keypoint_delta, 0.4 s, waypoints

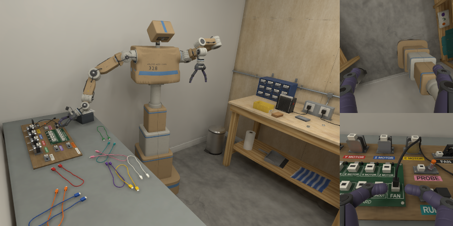R -786 763 1482, -70 48 -52, -59 1 80, 26, tips 0 -22 130, 0 21 130. L 265 436 1793, 0 100 0, -93 0 -38, 126, tips 0 75 146, 0 -74 147. Base. Camera 814, 2 38 92, 100 -6 0

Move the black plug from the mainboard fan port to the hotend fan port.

R471342498521533509525547522t500500500i500501500 L500500500500500500500500500 B500500500
